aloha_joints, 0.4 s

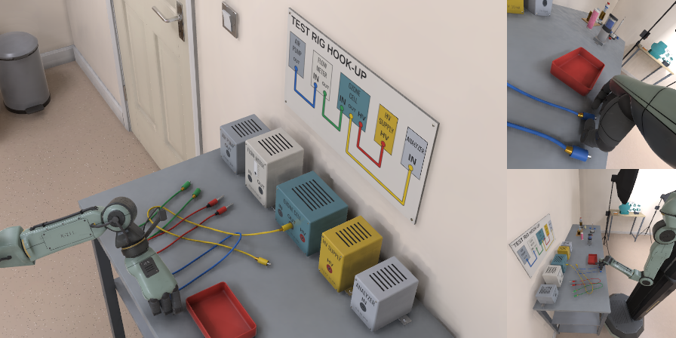R joints 28 -13 121 -32 -87 62, 359 -259 1, 7 -1 -100, -5 -100 1, 13, tips 22 33 128, 23 79 130, 8 52 90, -13 48 79. Torso joints 732. Base. Camera -99 -1202 1366, 45 59 -67, 80 -60 1
[0.490, -0.225, 2.103, -0.553, -1.517, 1.078, 0.12, 0.022, 0.033, 0.128, 0.023, 0.079, 0.130, 0.008, 0.052, 0.090, -0.013, 0.048, 0.079, 0.732, 0.000, 0.000, 0.000]

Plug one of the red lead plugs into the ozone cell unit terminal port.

[0.482, -0.213, 2.081, -0.556, -1.510, 1.090, 0.05, 0.022, 0.038, 0.129, 0.024, 0.073, 0.130, 0.008, 0.052, 0.090, -0.013, 0.048, 0.080, 0.732, 0.000, 0.000, 0.000]
